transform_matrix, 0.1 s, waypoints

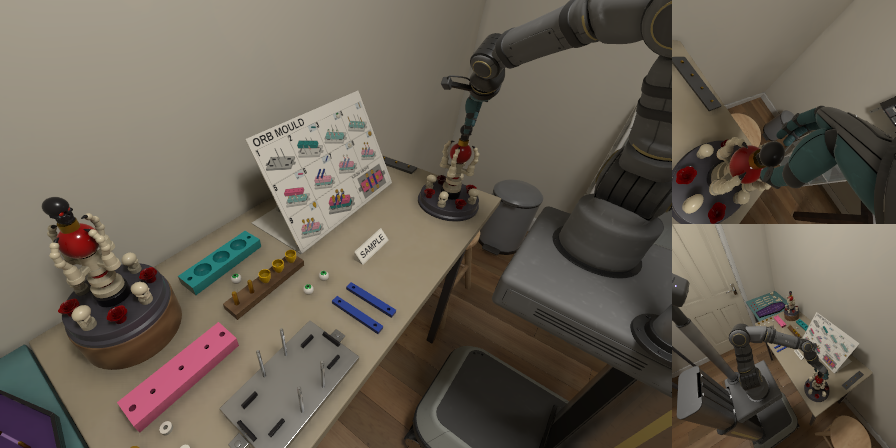R 411 -153 1042, 1 0 -100, 26 -97 0, 41, tips 13 12 104, 20 66 105, 6 66 105. Base. Camera 139 694 1400, 49 -59 -64, -76 -64 0
matrix: 0.967 0.255 0.010 0.411 0.255 -0.967 0.002 -0.153 0.010 0.000 -1.000 1.042; gripper: 0.041; thumb: 0.013 0.012 0.104; index: 0.020 0.066 0.105; middle: 0.006 0.066 0.105
base: 0.000 0.000 0.000

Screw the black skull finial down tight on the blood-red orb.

matrix: 0.776 0.631 0.001 0.411 0.631 -0.776 -0.002 -0.151 0.000 0.002 -1.000 1.036; gripper: 0.042; index: 0.020 0.065 0.105
